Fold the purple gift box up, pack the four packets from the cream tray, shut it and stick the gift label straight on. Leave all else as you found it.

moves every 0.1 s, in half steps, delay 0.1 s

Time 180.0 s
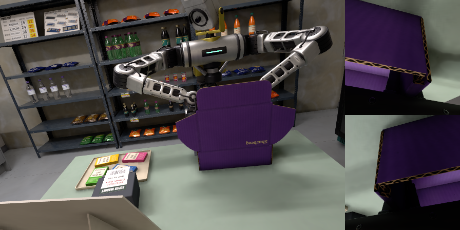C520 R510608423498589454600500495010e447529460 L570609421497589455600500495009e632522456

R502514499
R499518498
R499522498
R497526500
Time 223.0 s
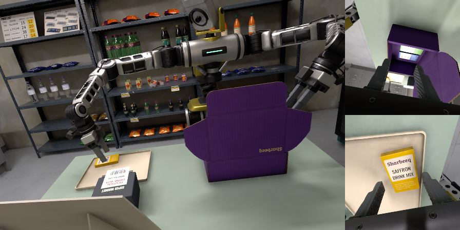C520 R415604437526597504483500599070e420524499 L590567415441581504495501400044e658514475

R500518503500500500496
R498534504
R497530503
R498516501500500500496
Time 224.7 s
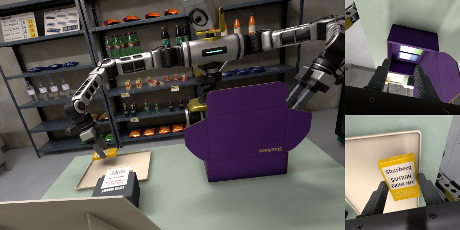C520 R415598438525597504484501599055e419523501 L590567415441581504495502400044e658514475

R567418483502526499500
R596454474502538499500
R615484468502548499500
R623498466500550500500
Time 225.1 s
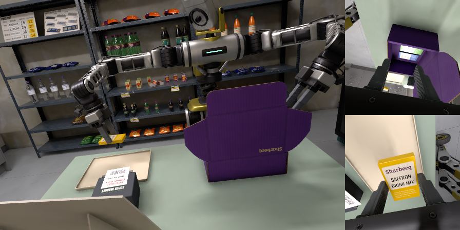C520 R431583433525597498507500600055e418521506 L590567415441581504495501400044e658514475

R625500468500550500500e508490472
R623500469500552497500e513484460
R622500467500552497500e517486446
R620500469500552500500e525484434
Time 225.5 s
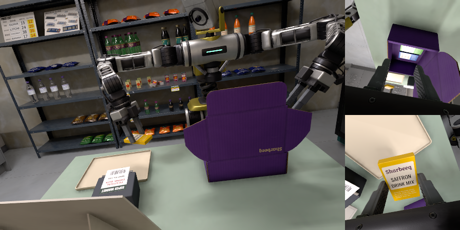C520 R459583426523597489544500590055e419519500 L590567415441581504495501400044e658514475

R622498467500552500500
R622498467499552498500
R622500470499552498500
R620498469500552500500e570478406
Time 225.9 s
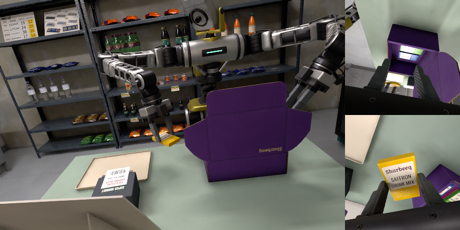C520 R486583419517597481575501567055e427516483 L590567415441581504495501400044e658514475

R620498469502552499500e587474405
R620500469499554498500
R619500470499552498500
R620500471499552498500
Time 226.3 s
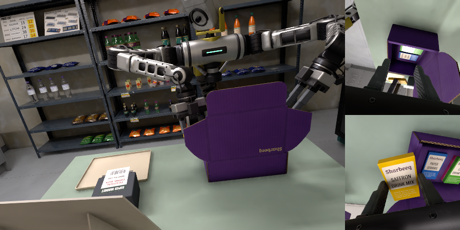C520 R513583412508597476595501533055e445511463 L590567415441581504495502400044e658514475

R616504473499550498500e621498442
R585516480500536500500
R548526488500520500500
R519520494
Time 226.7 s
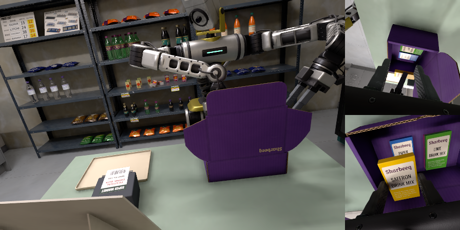C520 R534586407500597475600501502055e469512450 L591567415441581504495502400044e658514475

R504508499499502498500
hold
R498500501
hold
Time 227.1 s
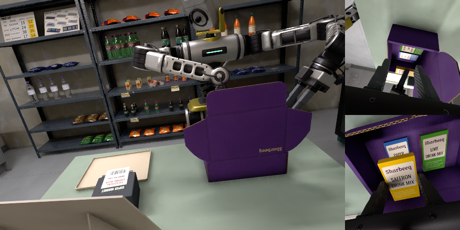C520 R535587406500597474600500500055e472513449 L590567415441581504495501400044e658514475

hold
R500520500
R500542500
R500558500
R500562500
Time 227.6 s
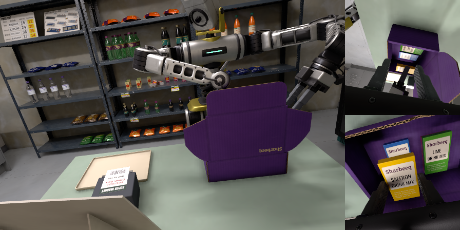C520 R535592406500597474600500500055e473516449 L590567415441581504495501400044e658514475

R497558500e512530495
R500548500e513522497
R500532500
R500520500
